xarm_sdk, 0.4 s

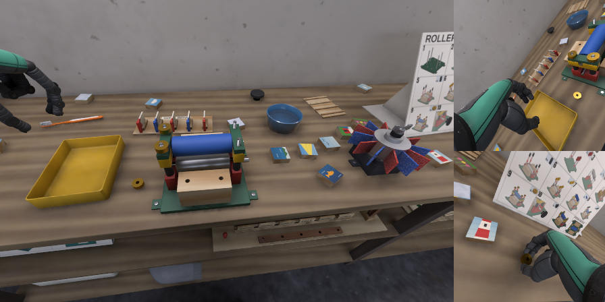R 411 -767 15, 0 0 -100, 96 -29 0, 18, tips 15 28 124, 24 62 125, 7 61 125, -10 40 63, -21 40 56. L 472 281 197, -1 1 -100, -91 42 1, 37, tips 15 -20 124, 24 -72 125, 6 -73 125, -10 -40 66, -22 -39 60. Base. Head -7 36. Camera 162 -10 393, 69 -10 -71, -12 -99 2
right.set_servo_cartesian([411.3, -767.1, 14.8, 180.0, 0.1, 73.1])
right.set_gripper_position(163)
right.move_thumb(15.4, 28.1, 124.4)
right.move_index(23.8, 62.1, 125.0)
right.move_middle(6.8, 60.9, 125.3)
right.move_ring(-9.8, 40.1, 62.8)
right.move_little(-21.4, 39.7, 56.3)
left.set_servo_cartesian([471.5, 280.8, 196.9, 179.3, 0.6, -115.1])
left.set_gripper_position(331)
left.move_thumb(15.4, -20.2, 124.2)
left.move_index(24.3, -72.3, 124.8)
left.move_middle(6.1, -72.9, 125.0)
left.move_ring(-9.8, -40.4, 66.0)
left.move_little(-21.6, -38.7, 59.7)
base.move(0.0, 0.0, 0.0)
head.move(-7.0, 35.6)

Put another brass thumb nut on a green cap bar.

right.set_servo_cartesian([411.2, -761.9, 46.0, 179.9, 0.1, 73.1])
right.set_gripper_position(30)
right.move_thumb(16.4, 42.1, 121.0)
right.move_index(22.6, 55.4, 123.5)
right.move_middle(6.0, 54.2, 122.6)
right.move_ring(-9.8, 40.2, 58.9)
right.move_little(-20.6, 40.7, 53.6)
left.set_servo_cartesian([471.8, 280.4, 196.9, 179.3, 0.6, -115.1])
left.move_thumb(15.6, -20.3, 123.8)
left.move_index(24.1, -71.6, 125.0)
left.move_middle(6.1, -72.8, 125.1)
left.move_ring(-9.8, -40.4, 66.1)
left.move_little(-21.4, -38.6, 59.6)
head.move(-7.1, 35.6)
